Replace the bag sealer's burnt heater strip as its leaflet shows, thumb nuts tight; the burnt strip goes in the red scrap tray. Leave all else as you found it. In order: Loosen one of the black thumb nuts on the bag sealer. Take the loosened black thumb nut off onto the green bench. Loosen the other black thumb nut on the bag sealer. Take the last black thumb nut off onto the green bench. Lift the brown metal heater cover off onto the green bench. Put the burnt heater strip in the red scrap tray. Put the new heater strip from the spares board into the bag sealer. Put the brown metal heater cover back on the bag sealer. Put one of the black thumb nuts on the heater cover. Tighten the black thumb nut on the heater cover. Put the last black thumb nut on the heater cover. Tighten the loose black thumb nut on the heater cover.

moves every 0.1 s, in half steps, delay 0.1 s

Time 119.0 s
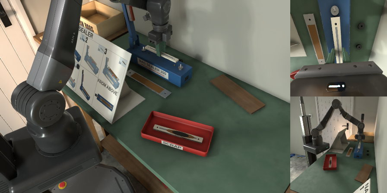C545 R506660478500600500568500573021e451543431

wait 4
R498500498
R499504496
R499508496
R500510498
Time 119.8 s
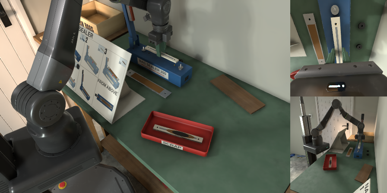C545 R506661478500600500569500573021e451544431

R498510498
R498510498
R498508498
R498510498
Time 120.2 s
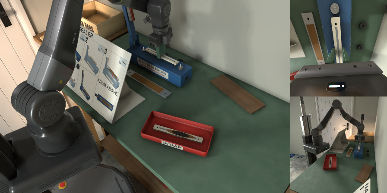C545 R506663478500600500569500573021e452545432

R498510498
R498510498
R498508498
R498508498
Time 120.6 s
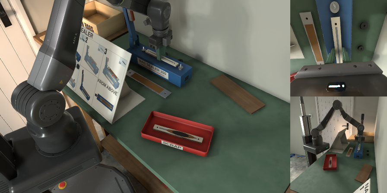C545 R506666478500600500569500573021e452546433

R500506498
hold
hold
R498500498500500500515
hold
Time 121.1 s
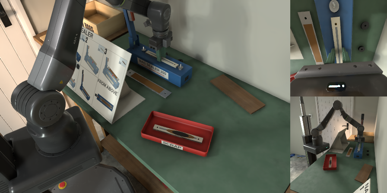C545 R506667478500600500569500573021e453547434

hold
hold
hold
hold
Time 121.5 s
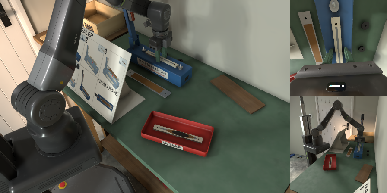C545 R506667478500600500569500573036e453547434

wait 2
R498480498
R492464490500500500526
R471466465
R449482440
R438500427
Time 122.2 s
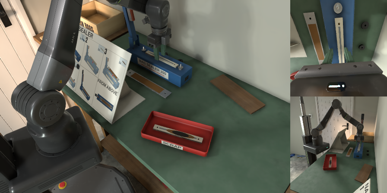C545 R504662475500600500569500573036e450542430

R436516425500502500500
R446530435
R459538450
R475538472
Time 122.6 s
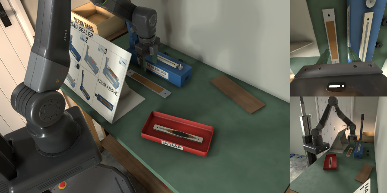C545 R491665460500600500569500572062e444535424

R488530487
R495516495
hold
R498500498
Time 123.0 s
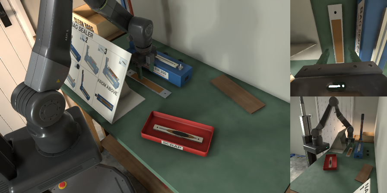C545 R488672457500600500569500572062e445537425

hold
hold
hold
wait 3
R498518498
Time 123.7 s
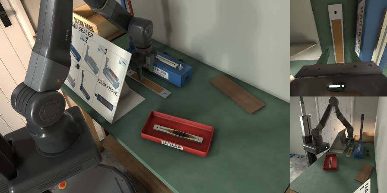C545 R488672457500600500569500572062e445537426

R498540498
R498548498
R498542498
R498532498
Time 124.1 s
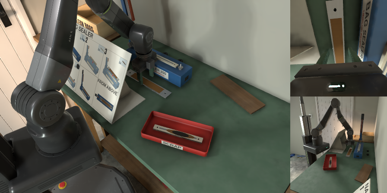C545 R487680456500600500569500572062e448541430

R500522498
R500510498
R500502498
hold
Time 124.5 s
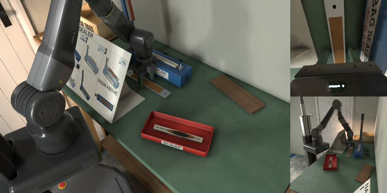C545 R488685456500600500569500572062e450544433

R498498498500500500473
hold
hold
hold
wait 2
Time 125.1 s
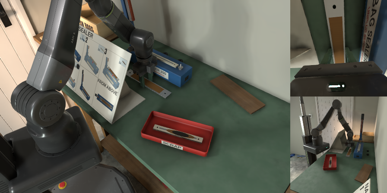C545 R487684456500600500569500572043e450544433

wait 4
R500482500
R502460502
R508438510
R517424518
